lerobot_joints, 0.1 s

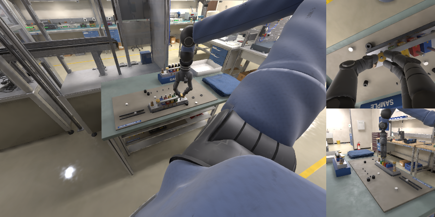R joints 11 118 -23 125 -65 16 83, 444 -644 105, -1 0 -100, 80 61 0, 12, tips 0 -17 176, 15 17 178, -15 18 178. Torso joints 596. Base. Head -48 44. Camera 107 -69 586, 48 -53 -70, -74 -67 0
{"j1.pos": 11.2, "j2.pos": 118.0, "j3.pos": -23.4, "j4.pos": 125.5, "j5.pos": -65.5, "j6.pos": 16.1, "j7.pos": 83.1, "grip.pos": 8, "thumb_x.pos": 0.0, "thumb_y.pos": -17.5, "thumb_z.pos": 175.7, "index_x.pos": 15.2, "index_y.pos": 16.6, "index_z.pos": 177.7, "middle_x.pos": -15.2, "middle_y.pos": 17.7, "middle_z.pos": 177.8, "t1.pos": 596.0, "forward.pos": 0.0, "left.pos": 0.0, "turn_left.pos": 0.0, "pan.pos": -48.1, "tilt.pos": 43.9}

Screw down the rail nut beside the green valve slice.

{"j1.pos": 12.7, "j2.pos": 116.6, "j3.pos": -23.7, "j4.pos": 125.6, "j5.pos": -67.2, "j6.pos": 15.6, "j7.pos": 107.3, "grip.pos": 6, "thumb_x.pos": 0.0, "thumb_y.pos": -16.6, "thumb_z.pos": 175.9, "index_x.pos": 15.2, "index_y.pos": 15.7, "index_z.pos": 177.6, "middle_x.pos": -15.2, "middle_y.pos": 15.3, "middle_z.pos": 177.1, "t1.pos": 596.2, "forward.pos": 0.0, "left.pos": 0.0, "turn_left.pos": 0.0, "pan.pos": -48.0, "tilt.pos": 43.9}
